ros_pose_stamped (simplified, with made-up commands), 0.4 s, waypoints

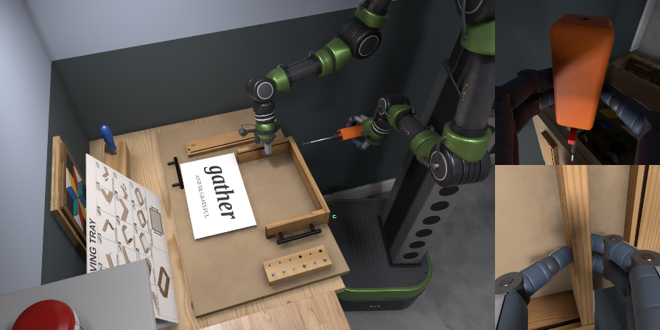R 499 5 915, 5 -18 -98, 27 -94 19, 9, tips 0 -12 143, 12 14 146, -12 14 146. L 178 -81 889, 36 -64 -68, -15 68 -72, 36, tips 0 28 145, 12 -25 145, -12 -25 145. Base. Camera 538 940 1951, 1 -64 -77, -100 1 -3
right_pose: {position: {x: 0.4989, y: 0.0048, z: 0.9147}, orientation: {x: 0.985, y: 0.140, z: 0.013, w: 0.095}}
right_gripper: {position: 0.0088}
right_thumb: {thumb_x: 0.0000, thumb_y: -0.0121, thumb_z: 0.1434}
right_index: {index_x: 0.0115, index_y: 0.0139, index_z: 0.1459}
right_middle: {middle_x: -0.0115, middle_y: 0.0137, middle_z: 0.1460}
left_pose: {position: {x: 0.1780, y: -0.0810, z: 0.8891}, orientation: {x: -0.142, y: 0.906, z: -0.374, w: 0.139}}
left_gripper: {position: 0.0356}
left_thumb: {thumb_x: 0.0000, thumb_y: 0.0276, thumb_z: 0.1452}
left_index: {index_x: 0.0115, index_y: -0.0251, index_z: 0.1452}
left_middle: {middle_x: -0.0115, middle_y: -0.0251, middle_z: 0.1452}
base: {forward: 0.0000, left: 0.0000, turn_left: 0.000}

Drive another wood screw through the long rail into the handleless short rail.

right_pose: {position: {x: 0.4977, y: 0.0042, z: 0.9061}, orientation: {x: 0.985, y: 0.140, z: 0.012, w: 0.095}}
right_gripper: {position: 0.0000}
right_thumb: {thumb_x: 0.0000, thumb_y: 0.0206, thumb_z: 0.1218}
right_index: {index_x: 0.0115, index_y: -0.0152, index_z: 0.1301}
right_middle: {middle_x: -0.0115, middle_y: -0.0154, middle_z: 0.1310}
left_pose: {position: {x: 0.1780, y: -0.0811, z: 0.8898}, orientation: {x: -0.143, y: 0.906, z: -0.374, w: 0.138}}
left_gripper: {position: 0.0210}
left_thumb: {thumb_x: 0.0000, thumb_y: -0.0103, thumb_z: 0.1272}
left_index: {index_x: 0.0115, index_y: 0.0030, index_z: 0.1332}
left_middle: {middle_x: -0.0115, middle_y: 0.0030, middle_z: 0.1332}
base: {forward: -0.0001, left: 0.0000, turn_left: 0.000}
